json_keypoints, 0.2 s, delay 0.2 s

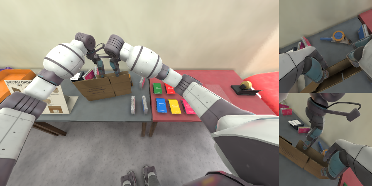R 699 7 312, -9 0 -100, 100 2 -9, 25, tips 21 35 153, 30 80 154, 6 81 154. L 747 124 270, -55 0 -84, -84 0 55, 0, tips 22 -50 152, 30 -67 153, 6 -70 153. Base. Head -14 52. Camera 121 -19 768, 60 -15 -78, -25 -97 0
{"right": {"points": [710.2, 7.1, 431.1, 677.2, 7.1, 313.6, 721.6, 7.8, 309.6], "thumb": [21.3, 35.4, 152.9], "index": [30.2, 80.2, 154.2], "middle": [5.9, 80.7, 154.2]}, "left": {"points": [812.5, 124.1, 370.1, 738.4, 124.2, 275.2, 755.1, 124.2, 264.3], "thumb": [22.2, -49.5, 151.5], "index": [29.9, -67.4, 152.9], "middle": [5.8, -69.7, 152.9]}, "base": [0.0, 0.0, 0.000], "head": [-0.251, 0.902]}

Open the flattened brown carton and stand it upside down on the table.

{"right": {"points": [709.3, 7.1, 387.3, 676.7, 7.8, 269.6, 721.3, 7.4, 265.8], "thumb": [21.4, 34.8, 152.7], "index": [30.4, 80.8, 154.3]}, "left": {"points": [812.7, 124.2, 371.0, 738.3, 124.3, 276.3, 755.4, 124.3, 265.1], "thumb": [24.2, -67.6, 144.4], "index": [29.3, -55.5, 147.9], "middle": [6.0, -65.4, 151.0]}, "head": [-0.253, 0.902]}
